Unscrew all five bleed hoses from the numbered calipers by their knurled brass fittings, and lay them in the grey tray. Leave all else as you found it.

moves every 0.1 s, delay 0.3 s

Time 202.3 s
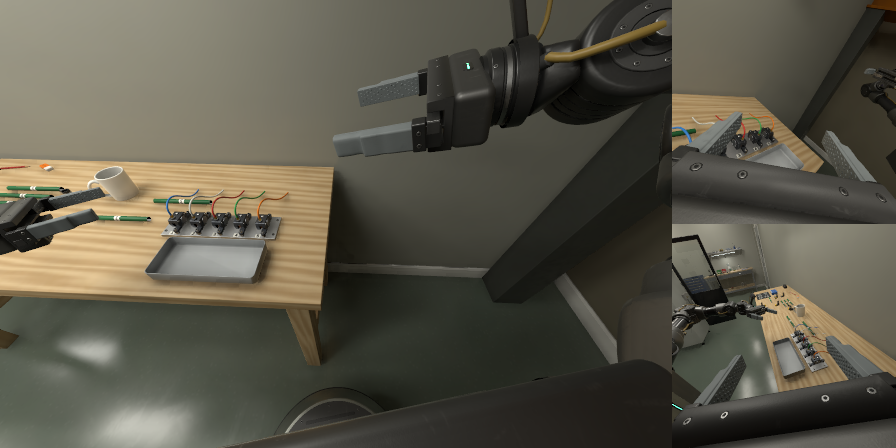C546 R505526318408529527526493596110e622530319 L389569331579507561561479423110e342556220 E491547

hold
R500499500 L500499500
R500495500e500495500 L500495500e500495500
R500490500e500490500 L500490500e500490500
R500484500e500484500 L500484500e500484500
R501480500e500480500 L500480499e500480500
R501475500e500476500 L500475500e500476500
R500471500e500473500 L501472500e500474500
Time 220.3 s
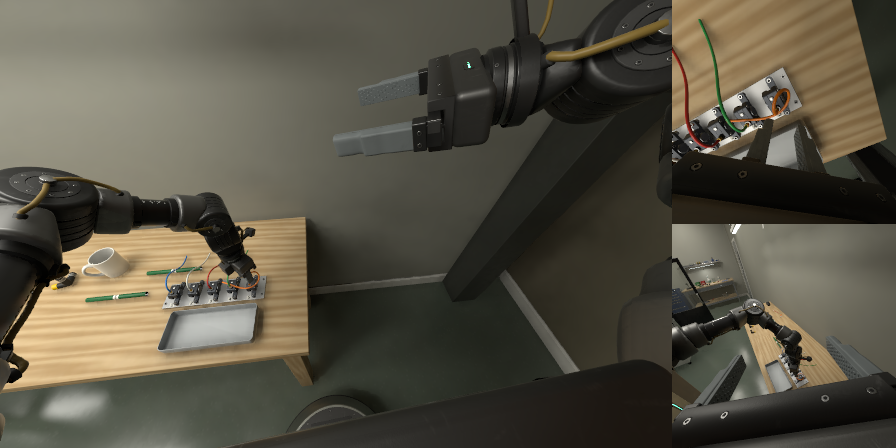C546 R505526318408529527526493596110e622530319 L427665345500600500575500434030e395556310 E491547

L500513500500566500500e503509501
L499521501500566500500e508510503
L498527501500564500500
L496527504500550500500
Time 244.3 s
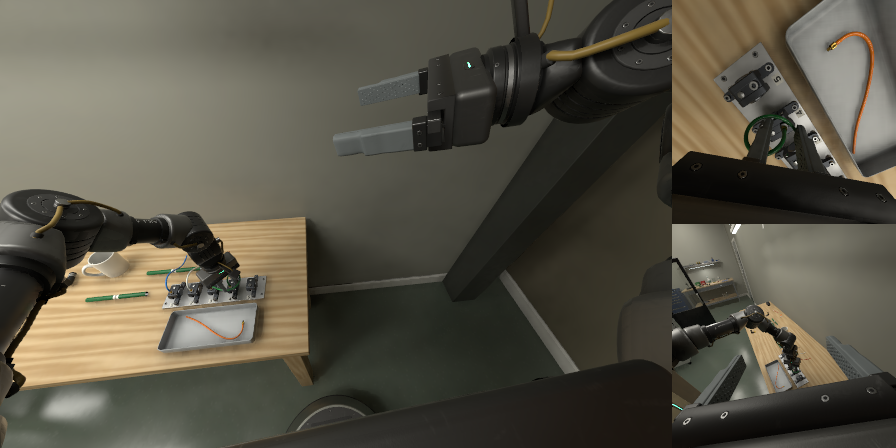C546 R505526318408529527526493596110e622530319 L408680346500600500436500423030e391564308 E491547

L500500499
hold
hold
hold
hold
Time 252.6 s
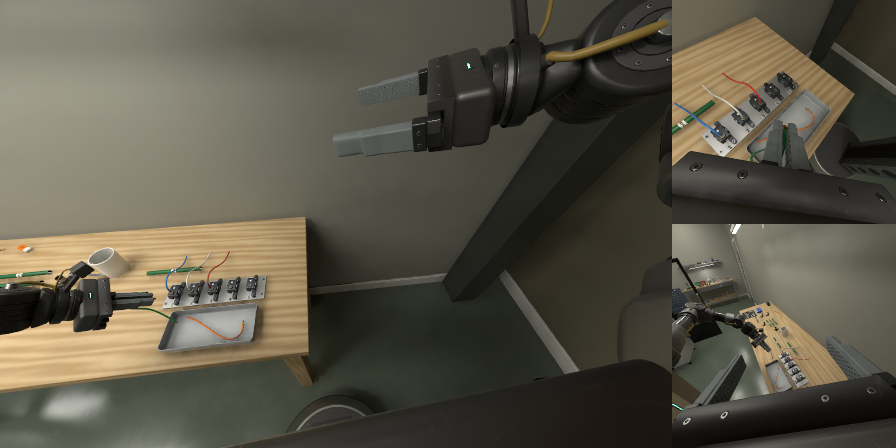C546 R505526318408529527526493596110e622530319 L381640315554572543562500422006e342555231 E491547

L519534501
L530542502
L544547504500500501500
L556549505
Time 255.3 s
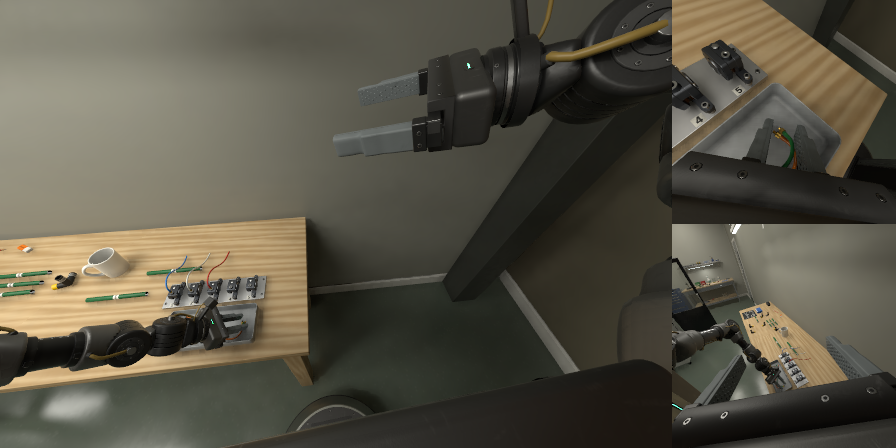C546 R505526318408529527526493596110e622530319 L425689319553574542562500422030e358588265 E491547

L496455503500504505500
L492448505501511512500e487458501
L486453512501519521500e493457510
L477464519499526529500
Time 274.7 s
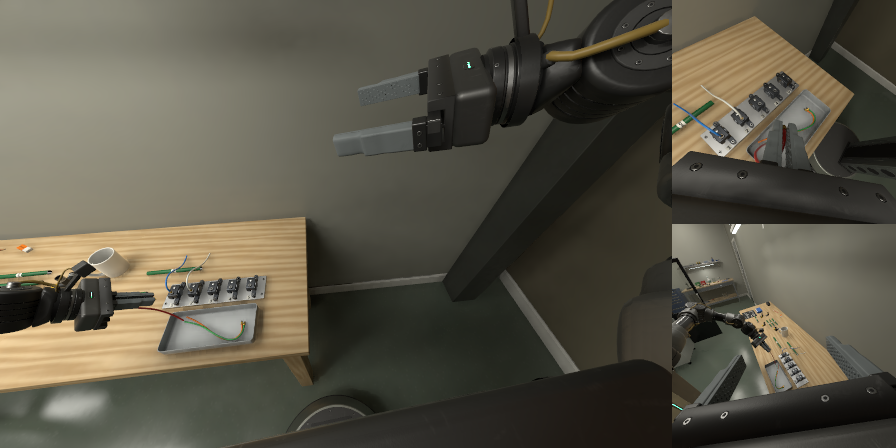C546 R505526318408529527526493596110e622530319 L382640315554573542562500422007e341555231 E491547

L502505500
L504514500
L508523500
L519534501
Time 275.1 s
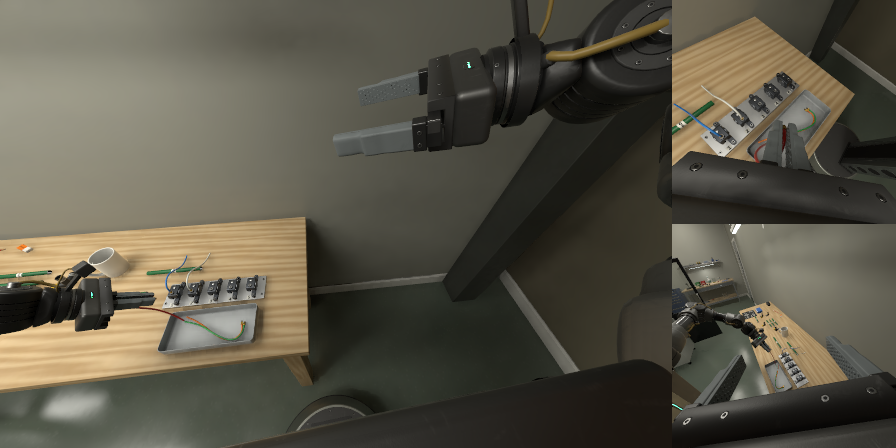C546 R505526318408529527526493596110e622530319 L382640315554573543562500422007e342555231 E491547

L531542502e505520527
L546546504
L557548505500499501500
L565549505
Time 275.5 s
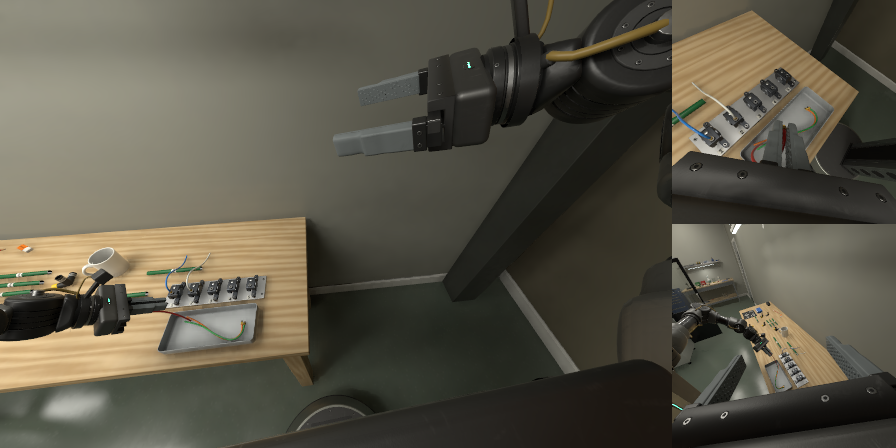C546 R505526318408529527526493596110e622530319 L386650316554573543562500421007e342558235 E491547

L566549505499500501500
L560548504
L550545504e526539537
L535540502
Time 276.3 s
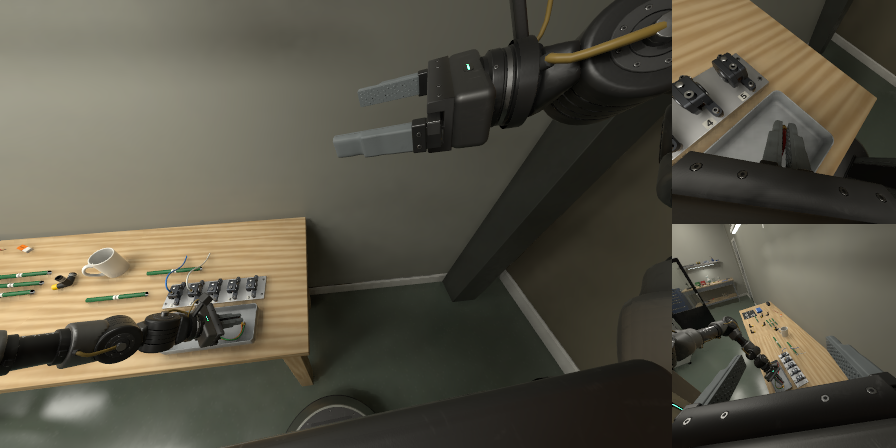C546 R505527318408529527526493596110e622530318 L425685319553574542562499421007e355584264 E491547

hold
hold
L500499500500500500523
hold
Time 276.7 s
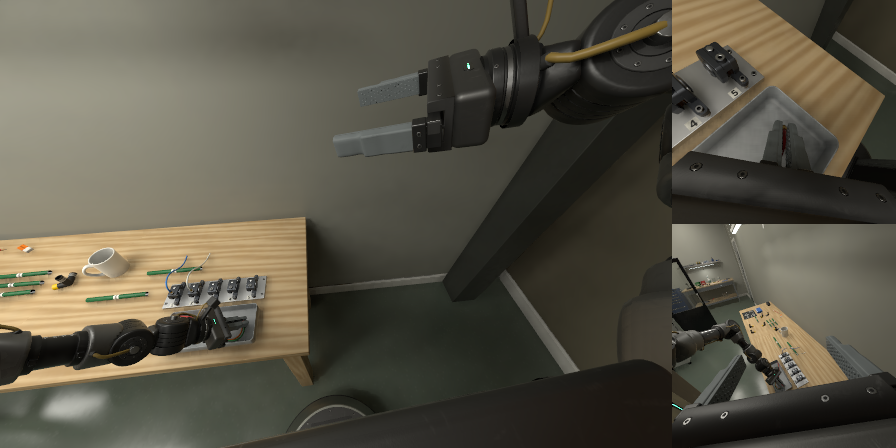C546 R505526318408529527526493596110e622530319 L427689319553574542562500422007e358589266 E491547

hold
L500500500
hold
L500497500
L499491500
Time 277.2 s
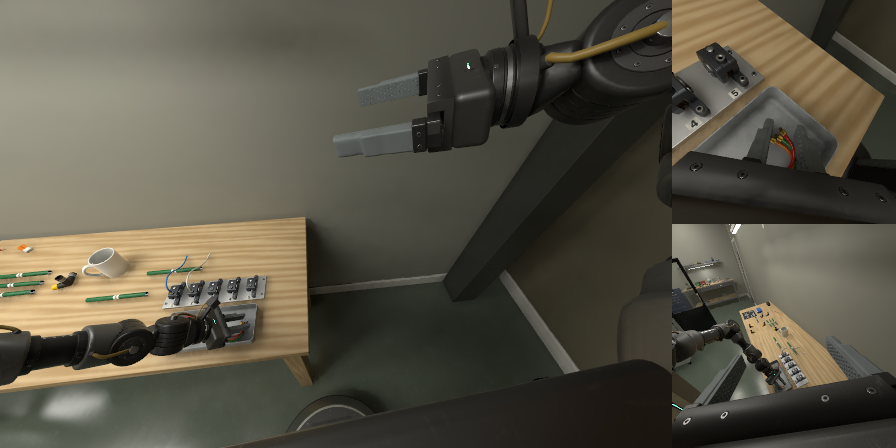C546 R505526318408529527526493596110e622530319 L427689319553574542562500422030e358589266 E491547

L499478500500500501500
L499465500500500502500
L496453502501504506500
L490449504501509510500e487457501
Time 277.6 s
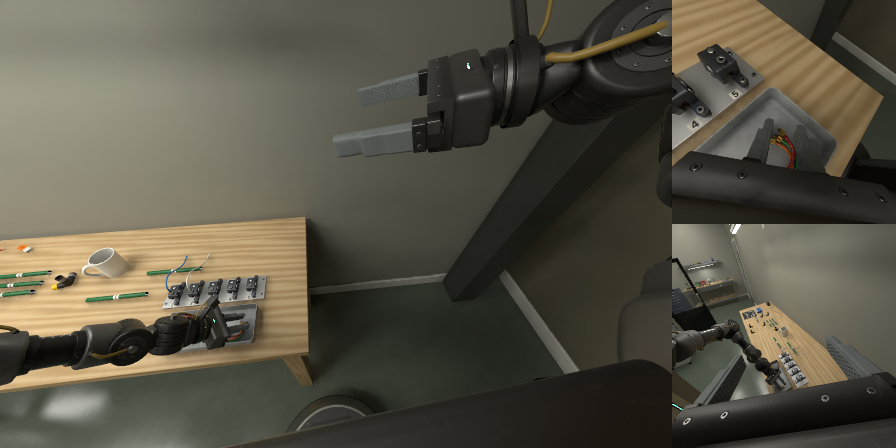C546 R505527318408529527526493596110e622530319 L427688319553574542562500422030e358588265 E491547

L480457509499514517500
L471469514497517522500
L463483518495520525500e507467525
L458493520493521526500e513475530
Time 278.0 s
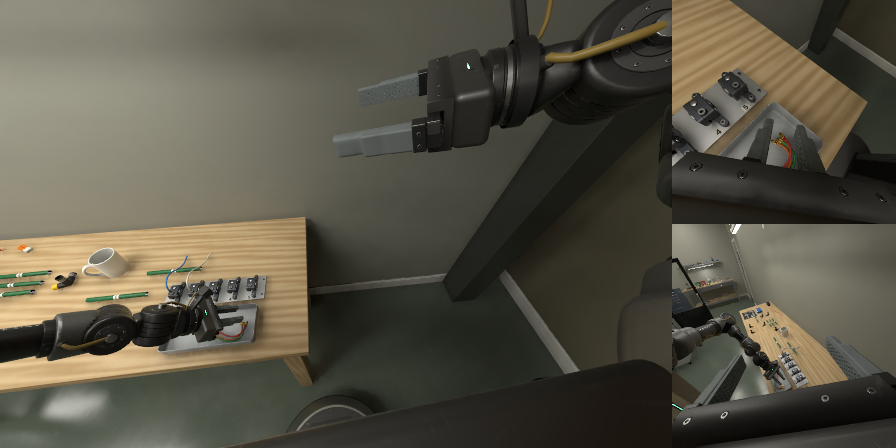C546 R505526318408529527526493596110e622530319 L425672320550577540558505419030e353576264 E491547

L456499520491521525500e520479537
L456500519490522524500e524480540
L456500519489523523500e526486537
L456499520489523521500e528491536
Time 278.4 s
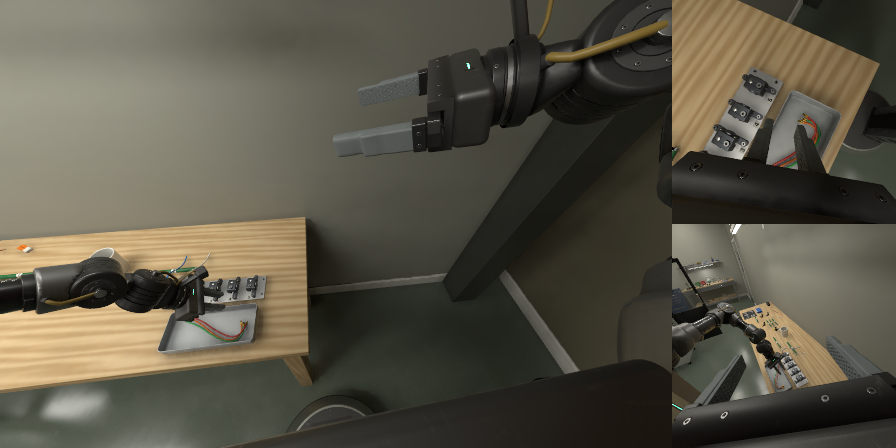C546 R505526318408529527526493596110e622530319 L412664325533591526534514407030e354563272 E491547

L457499520491523517500
L458501519493523512500
L462503517496523507500
L467506514498522503500
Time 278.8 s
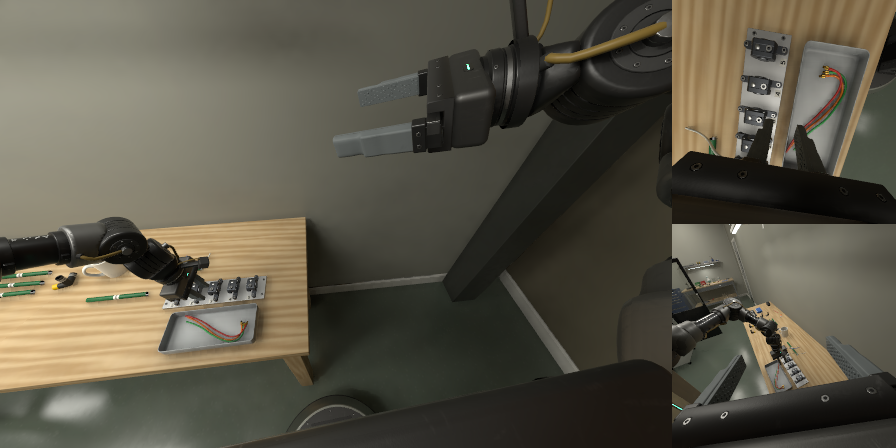C546 R505527318408529527526493596110e622531319 L396664333510599508502508400030e363558285 E491547

L477513509500517501500
L486520506500512501500
L493528503500506501500
L496530503
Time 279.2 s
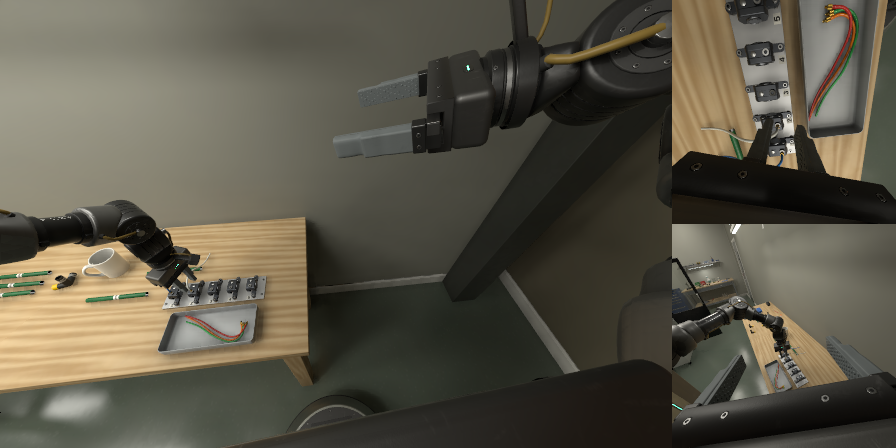C546 R505527318408529527526493596110e622531319 L382665339501600500473500404030e369556292 E491547

L495529502
L492523503
L493515502
L495507502
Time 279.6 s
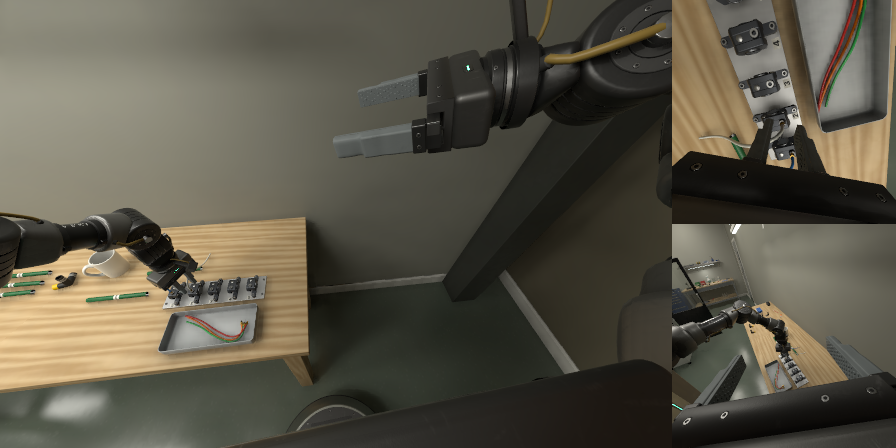C546 R505527318408529527526493596110e622530319 L378674341500600500462500407030e373563295 E491547

L499503501
hold
L500500499
hold
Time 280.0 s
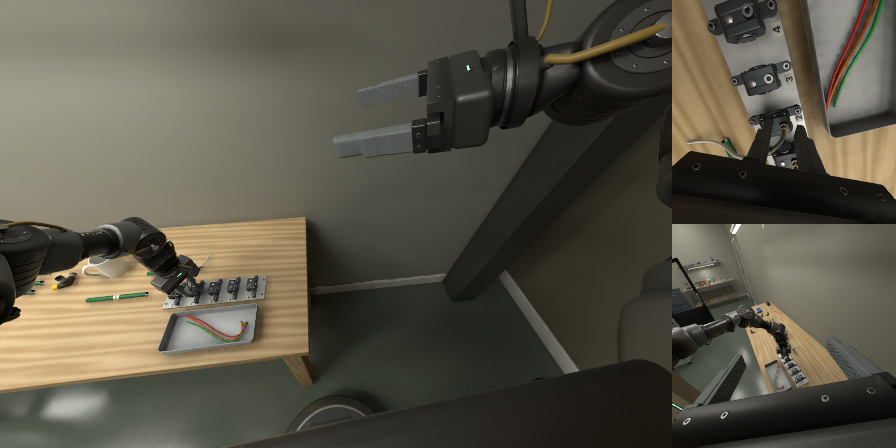C546 R505527318408529527526493596110e622531319 L375681342500600500462500407030e375568296 E491547

hold
hold
L500500500500500500470
hold
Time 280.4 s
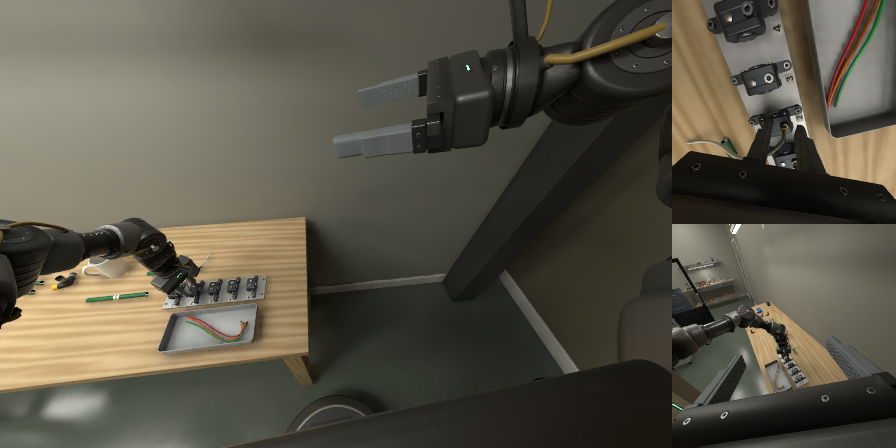C546 R505527318408529527526493596110e622531319 L375681342500600500462500407030e375568296 E491547

hold
hold
hold
hold
hold
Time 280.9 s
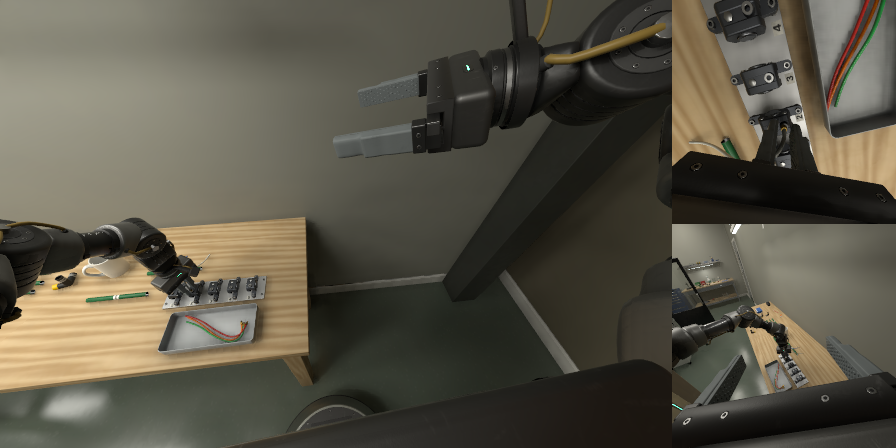C546 R505527318408529527526493596110e622531319 L375681342500600500462500407010e375568296 E491547

hold
L500500500500489500500
L500500500500475500500
L500500500500456500500
L500500500500444500500
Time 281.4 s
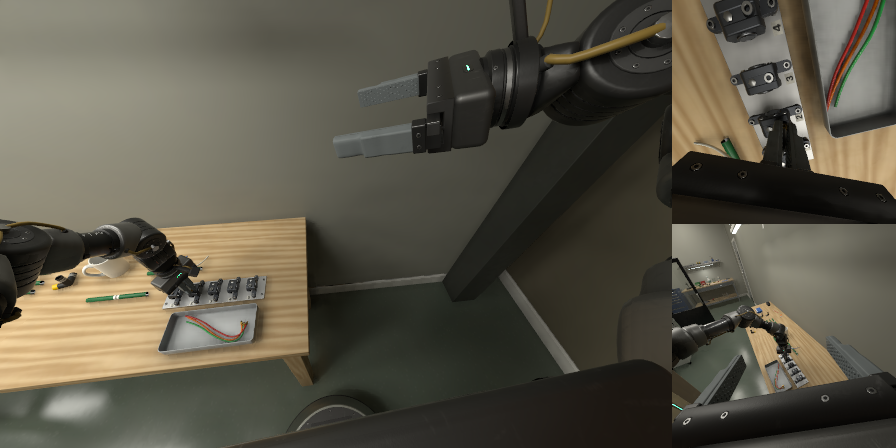C546 R505527318408529527526493596110e622531319 L375681342500600500463500407006e375568296 E491547

L500500500500435500500
L500500500501434500500
L500500500501433500500e496510495
L500500500500434500500
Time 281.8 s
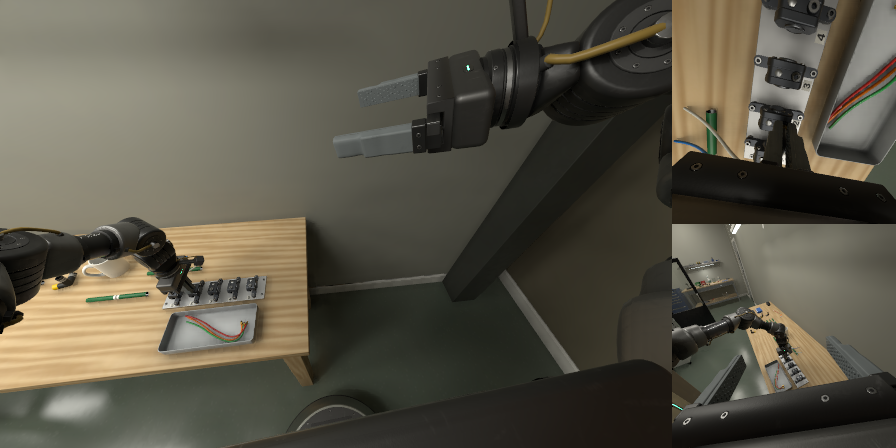C546 R505527318408529527526493596110e622531319 L375681342500600500520500402006e374571295 E491547

L500500500500434500500
L500500500501434500500
L500500501501434500500
L500500501500433500500
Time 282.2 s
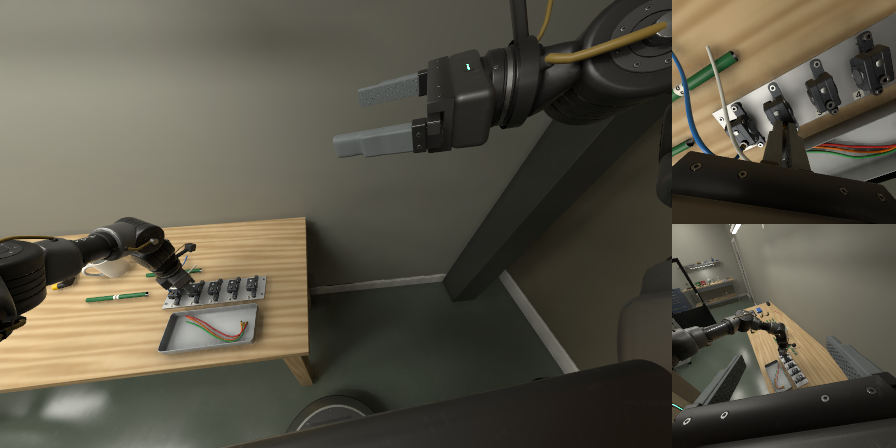C546 R505527318408529527526493596110e622530319 L375681342500600500588500453006e373575292 E491547

L500500501500434500500
L499500501500434500500
L499500501501434500500
L499500500500433500500
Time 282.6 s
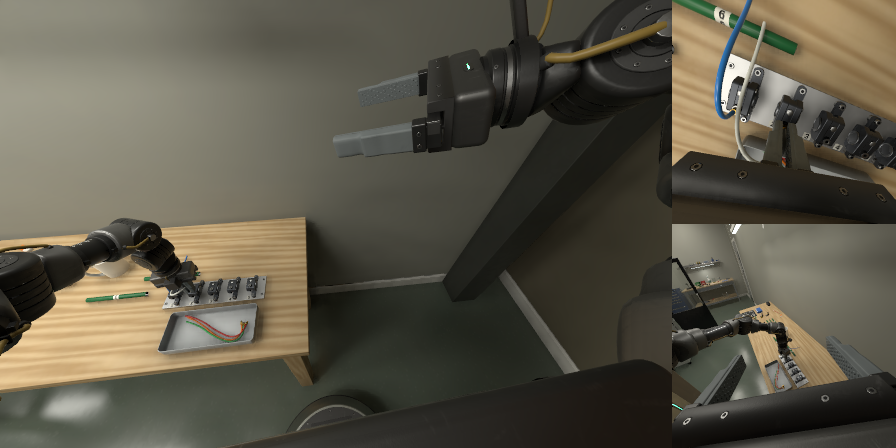C546 R505527318408529527526493596110e622530319 L375681342500600500593500537006e372579290 E491547

L499500500500434500500
L499500500500434500500
L499500500500434500500
L499500500500433500500
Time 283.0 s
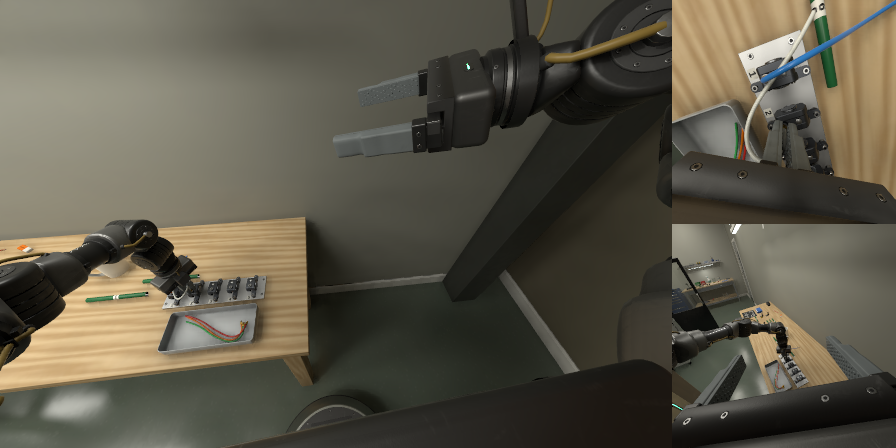C546 R505527318408529527526493596110e622530319 L375681342500600500532500595007e372584288 E491547

L499500500500434500500
L499500500500434500500
L499500500500433500500
L499500500500434500500
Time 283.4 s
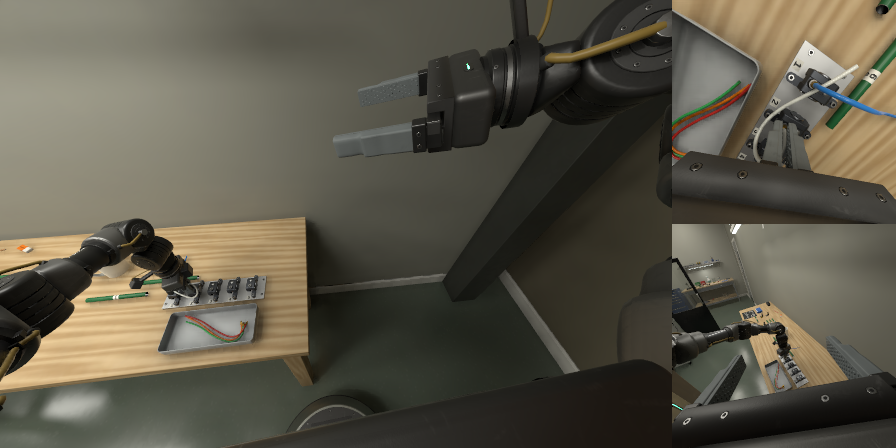C546 R505527318408529527526493596110e622530319 L375681342500600500449500586007e373588286 E491547

L499500500500434500500e502506499
L499500500500434500500
L499500500500434500500
L500500500500433500500
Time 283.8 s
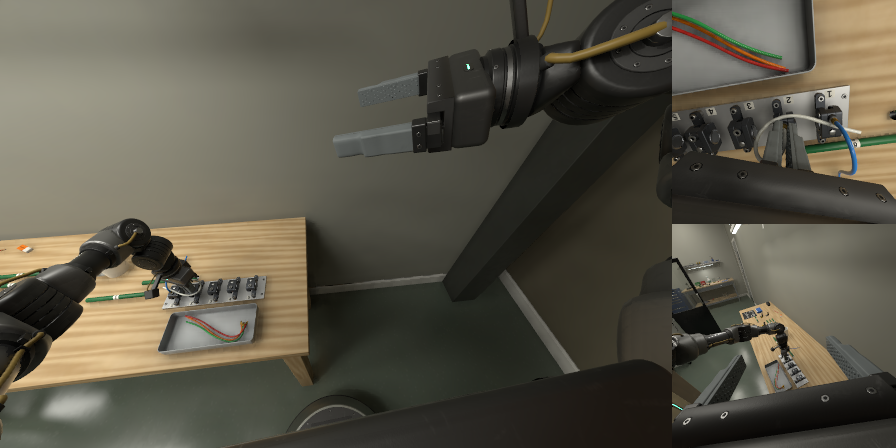C546 R505527318408529527526493596110e622530319 L375681342500600500401500516007e374592285 E491547

L500500500500434500500
L500500500500436500500
L500500500500446500500
L500500500500459500500
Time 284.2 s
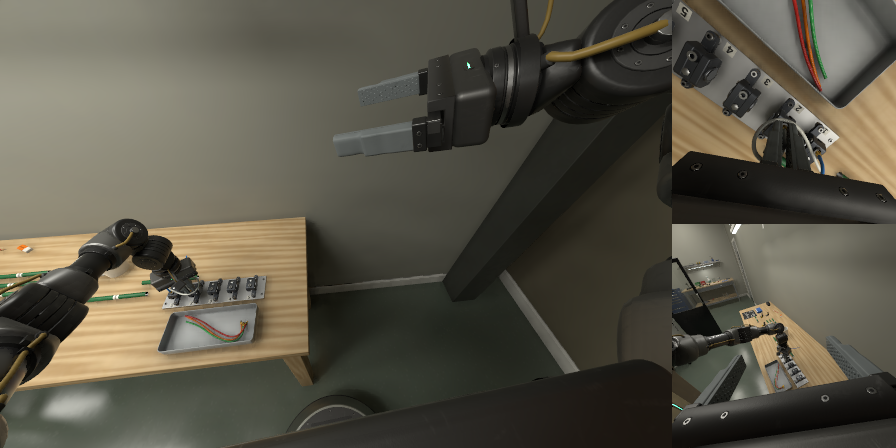C546 R505526318408529527526493596110e622530319 L375680342500600500424500435007e375595284 E491547

L500500500500477500500
hold
hold
hold
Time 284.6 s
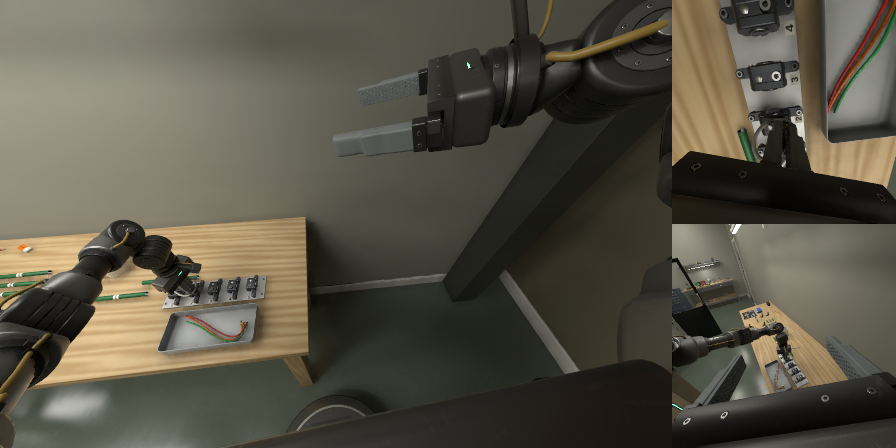C546 R505526318408529527526493596110e622530319 L375680342500600500480500402007e377598284 E491547

L500500500500500500523
hold
hold
hold
hold
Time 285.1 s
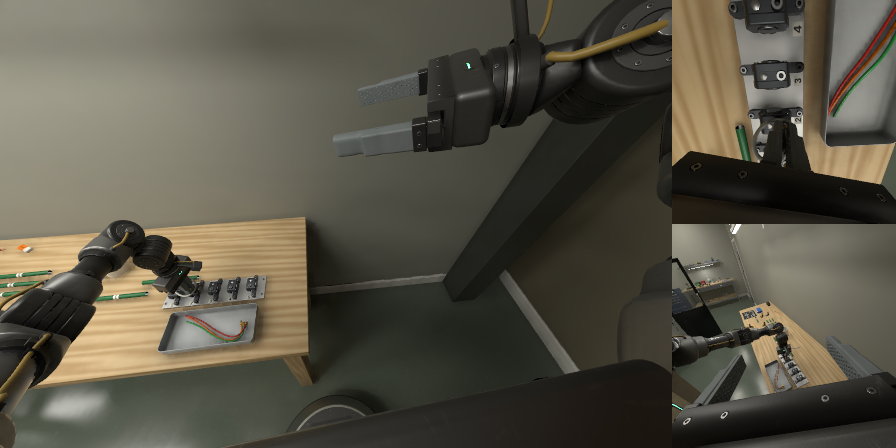C546 R505526318408529527526493596110e622530319 L375680342500600500484500401011e377598284 E491547

hold
L500497500500507500500
L500492500500519500500
L500482500501535500500e489486500
L500470500500551500500e483472501
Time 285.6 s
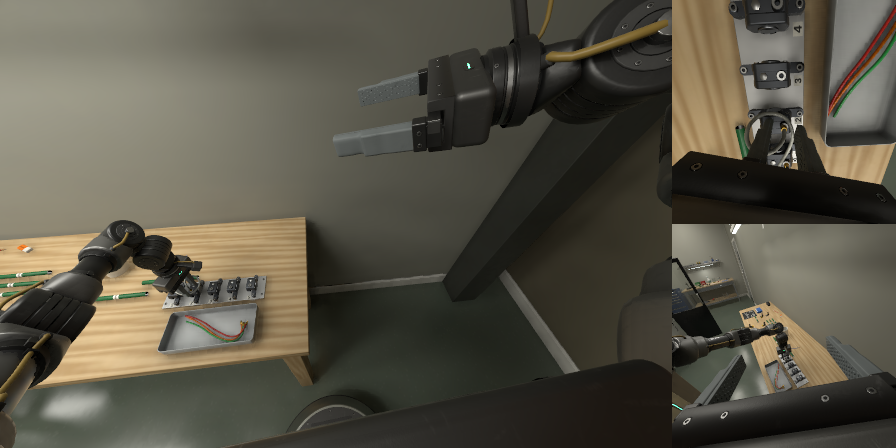C546 R505526318408529527526493596110e622530319 L375680342500600500483500401030e377598284 E491547

L499465500500561500500e479460503
L500469500500566500500e480453506
L501481499499566500500e485453506
L501491498499567500500e491461507
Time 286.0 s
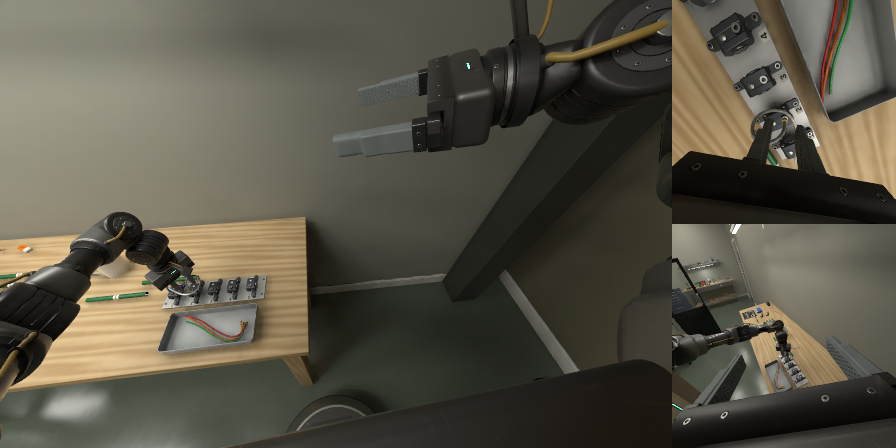C546 R505526318408529527526493596110e622530319 L375672342499600501437500422030e373593284 E491547

L500497498499567500500
L500500498499566500500
L502500499500567500500
L503500498500567500500
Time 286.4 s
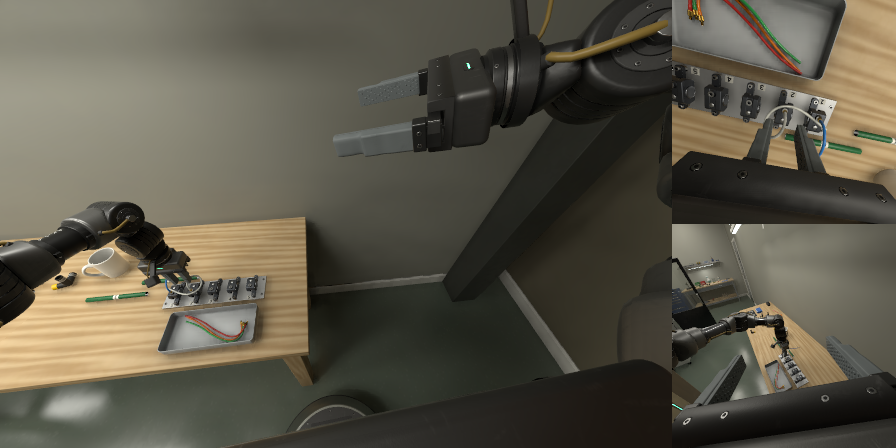C546 R505526318408529527526493596110e622530319 L375666342500600501400500498030e367576286 E491547

L503499499500567500500e500487503
L503500499500567500500
L504500499500567500500
L504500498500568500500
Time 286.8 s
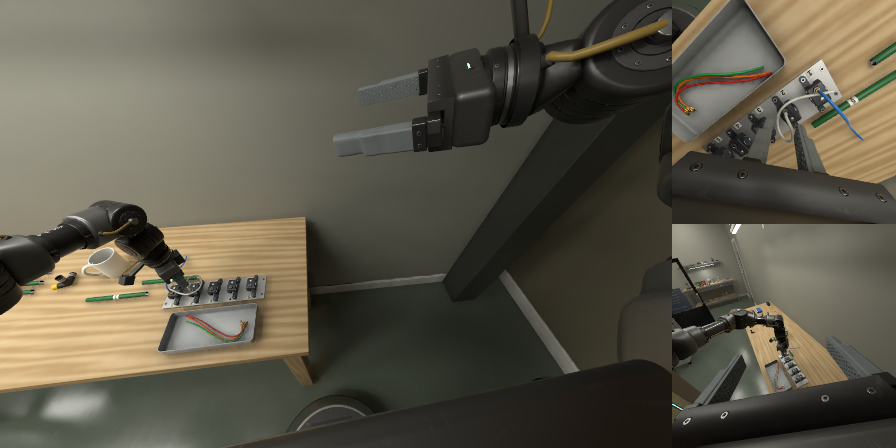C546 R505526318408529527526493596110e622530319 L376666341500600500435500576030e367572287 E491547

L503499499500568500500
L502500499500567500500
L502500499500567500500
L502500499501567500500
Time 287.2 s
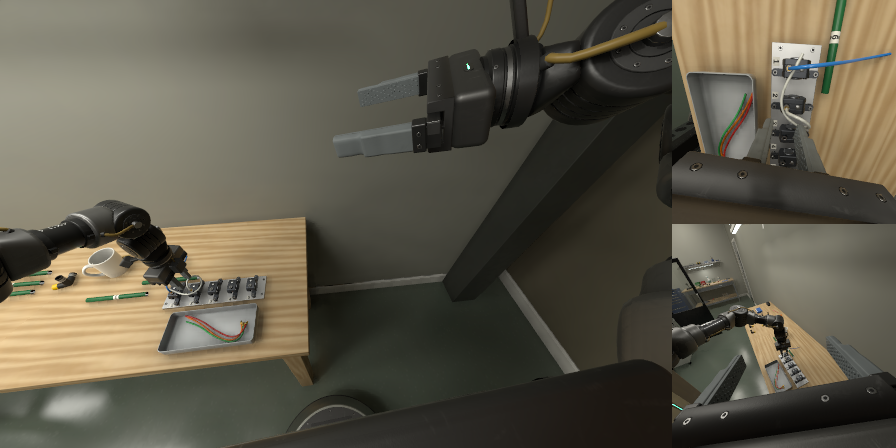C546 R505527318408529527526493596110e622530319 L377666341500600500517500599030e367568288 E491547

L501499500501568500500
L500500500500567500500
L500500500500567500500
L500500500500567500500
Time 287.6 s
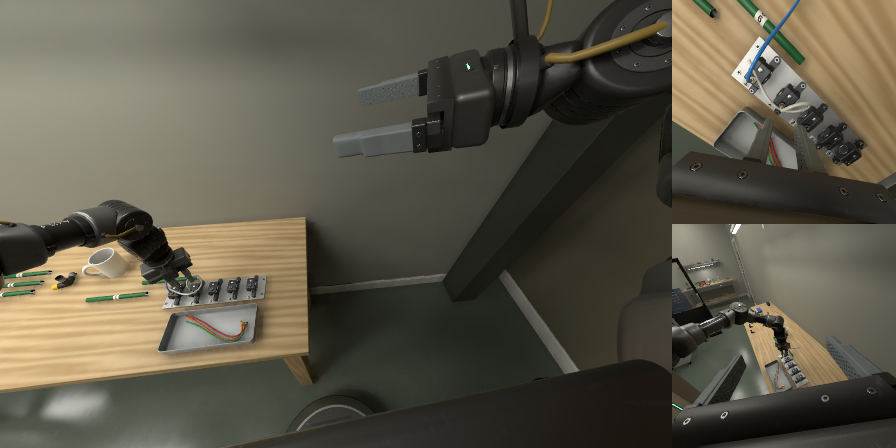C546 R505527318408529527526493596110e622530319 L378666341500600500587500550030e368564290 E491547

L500500500500567500500e502494502
L500500500500567500500e501499501
L500504499500567500500e500505500
L500509499500567500500e502506501
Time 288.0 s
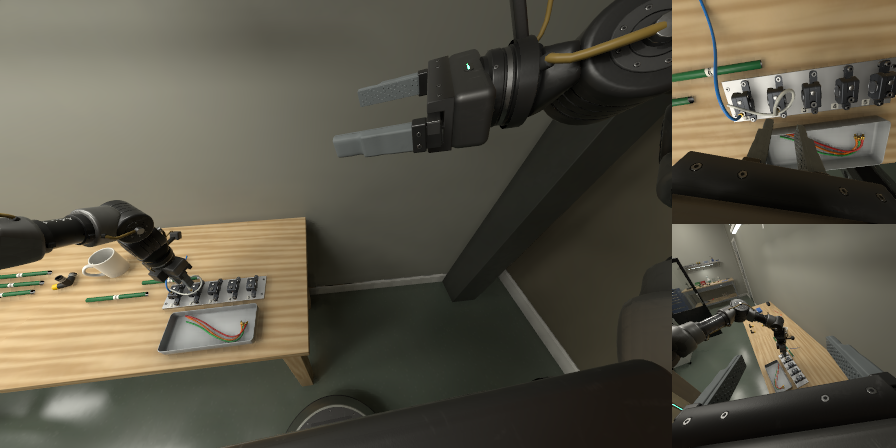C546 R505527318408529527526493596110e622530319 L378666341500600500594500465030e369560292 E491547

L499518500500567500500e506509504
L499524501500567500500e510510508
L496528501500558500500
L494527502500542500500
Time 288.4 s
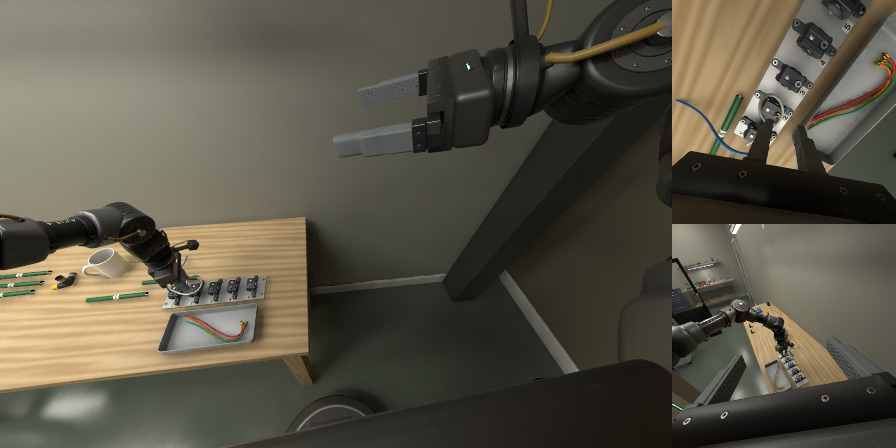C546 R505527318408529527526493596110e622530319 L378668341500600500533500406030e369560292 E491547

L491521502500523500500
L493513502
L496507501
hold
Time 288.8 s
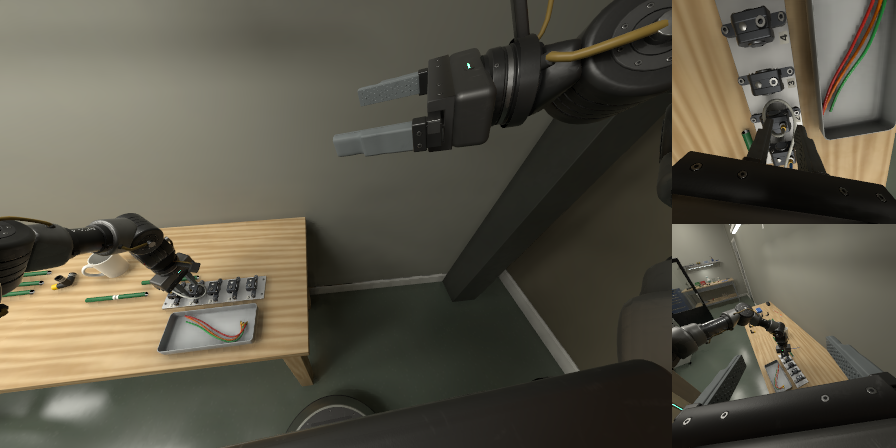C546 R505526318408529527526493596110e621530318 L376678341500600500466500406030e373564295 E491547

L499503501
hold
hold
L499499500
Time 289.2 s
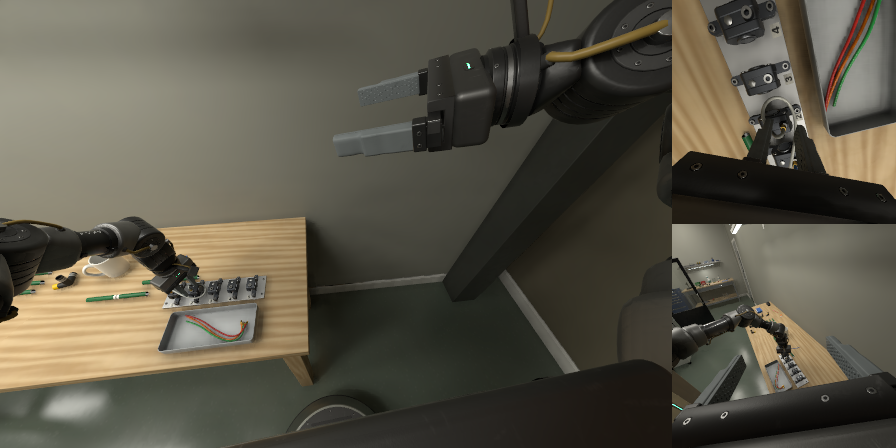C546 R505526318408529527526493596110e621530319 L375680342500600500462500408029e375567297 E491547

L499496500
L499496501
hold
hold
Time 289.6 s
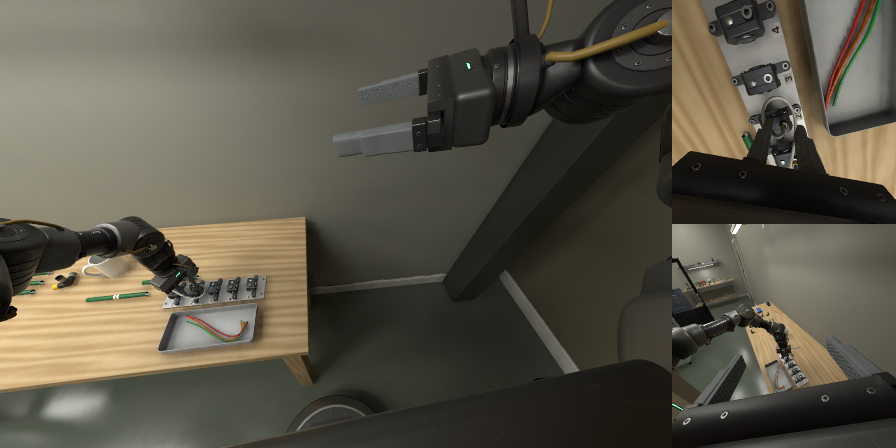C546 R505526318408529527526493596110e621530319 L375679342500600500462500408029e374567296 E491547

hold
L500500500500500500483
hold
hold
hold
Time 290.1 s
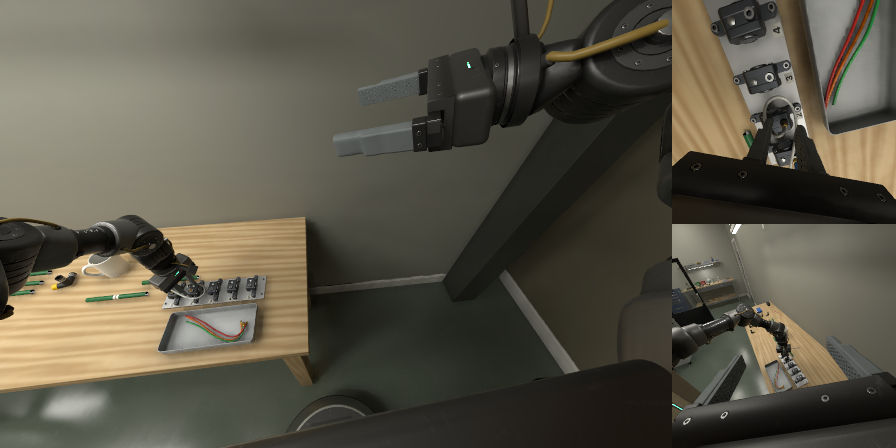C546 R505526318408529527526493596110e621530319 L375678342500600500462500408030e374566296 E491547

hold
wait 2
L500502500
L500504500
L500505500
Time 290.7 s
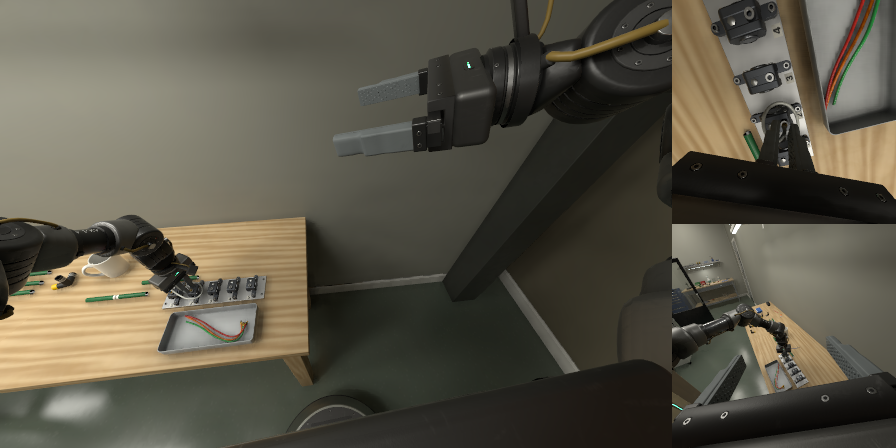C546 R505526318408529527526493596110e622530319 L375678342500600500461500408013e374566296 E491547

L500505500
hold
hold
hold
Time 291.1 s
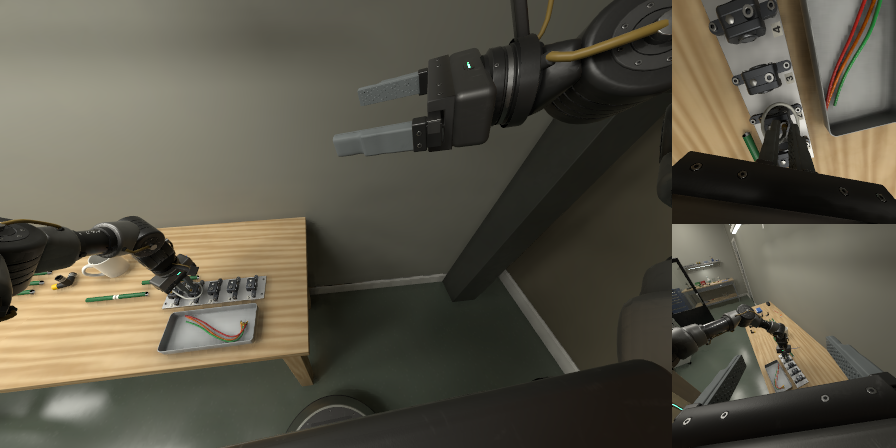C546 R505526318408529527526493596110e622530319 L375680342500600500462500408013e375566296 E491547

L500500499500500500487
hold
hold
hold
hold
